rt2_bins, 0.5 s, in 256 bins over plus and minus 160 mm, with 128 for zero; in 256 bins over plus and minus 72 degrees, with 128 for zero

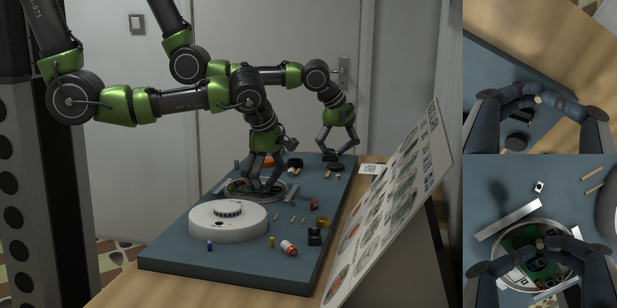R 512 -26 41, -1 -11 -99, -39 -91 10, 10, tips 0 -14 129, 12 14 131, -12 12 129. L 617 325 27, -4 -5 -100, 91 42 -5, 2, tips 0 10 129, 12 -6 129, -12 -11 131. Base. Camera 798 -1022 431, -33 90 -28, 94 33 -3

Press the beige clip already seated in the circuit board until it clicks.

0 126 121 137 136 127 111 230 128 127 128 128 128 128 128 128 128 128 128 128 128 128 128 255 128 128 128 128 128 128 128 128 128 128 128 128
